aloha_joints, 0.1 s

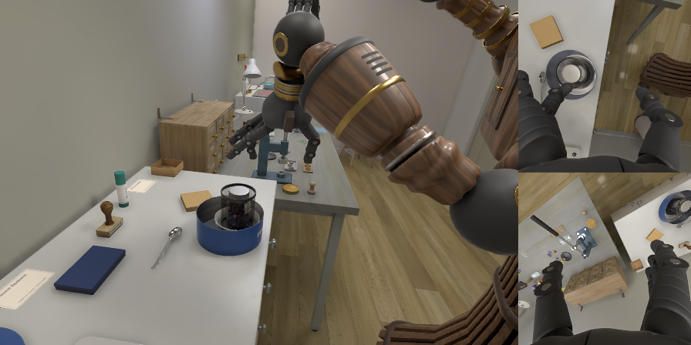R joints 111 -22 5 9 -115 -66, 666 27 1347, 0 0 -100, 0 100 0, 126, tips 0 -75 145, 23 74 147, 0 74 147, -23 74 147. L joints 24 50 104 -107 106 -130, 533 396 1071, 19 -33 -93, -87 -50 0, 97, tips 0 58 145, 23 -102 129, 0 -57 147, -23 -102 129. Torso joints 805. Camera 299 905 1274, 44 -80 -40, -86 -51 7
[0.420, 0.871, 1.812, -1.872, 1.857, -2.274, 0.77, 0.000, 0.058, 0.145, 0.023, -0.102, 0.129, 0.000, -0.057, 0.147, -0.023, -0.102, 0.129, 1.941, -0.385, 0.088, 0.150, -2.000, -1.147, 1.00, 0.000, -0.075, 0.145, 0.023, 0.074, 0.147, 0.000, 0.074, 0.147, -0.023, 0.074, 0.147, 0.805]

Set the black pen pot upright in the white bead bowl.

[0.416, 0.875, 1.817, -1.869, 1.853, -2.271, 0.78, 0.000, 0.059, 0.145, 0.023, -0.102, 0.129, 0.000, -0.057, 0.147, -0.023, -0.102, 0.129, 1.955, -0.384, 0.063, 0.154, -1.988, -1.149, 1.00, 0.000, -0.075, 0.145, 0.023, 0.074, 0.147, 0.000, 0.074, 0.147, -0.023, 0.074, 0.147, 0.805]
